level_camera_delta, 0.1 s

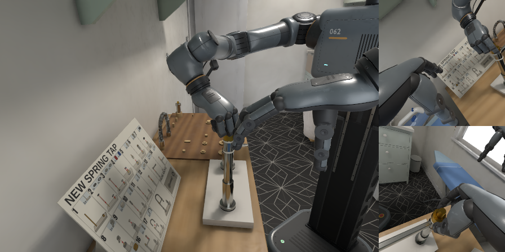R 86 283 542, 19 97 13, 53 1 -85, 16, tips 17 24 124, 26 69 125, 6 44 75, -13 40 67. L 127 184 298, -24 97 10, 89 26 -38, 96, tips 17 13 122, 29 -106 123, 6 -107 125, -18 -107 121. Base. Camera 570, -3 42 91, 100 6 0

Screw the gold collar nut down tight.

R500500500500500500484t503526491i498473490m500500497r500500497 L500500500 B500500500
